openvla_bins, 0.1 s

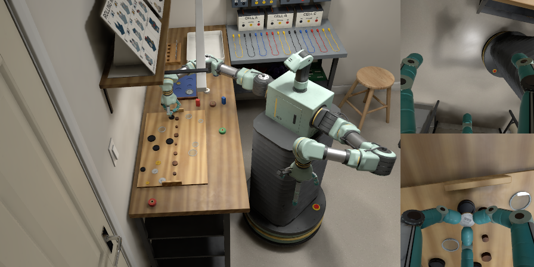R -173 -123 2124, 7 70 71, 80 38 -46, 20, tips 0 -19 132, 16 9 132, -15 9 132. L 409 223 1494, 7 71 71, -66 -50 56, 142, tips 0 82 147, 71 -41 147, -71 -41 147. Base. Camera 1451, -6 -71 -71

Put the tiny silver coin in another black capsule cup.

128 130 131 128 128 128 10 128 128 128 128 128 128 128 128 128 128 128 128 128 128 128 255 128 128 128 128 128 128 128 128 128 128 128 128
